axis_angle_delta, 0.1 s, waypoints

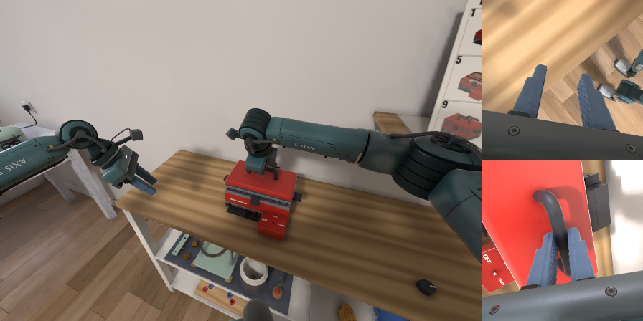R 576 -27 169, 45 -14 -88, 84 -26 47, 13. L 485 296 156, 19 -45 -87, -92 -39 0, 36. Base. Head 4 36. Camera 117 6 523, 81 6 -58, 7 -100 0

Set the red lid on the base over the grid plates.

right position: 0.1 0.0 -0.5; rotation: -0.42 -0.89 -0.20 0.2; gripper: 0.0
left position: -0.1 0.0 0.1
base: 0.0 0.0 0.0
head: 0.0 0.2
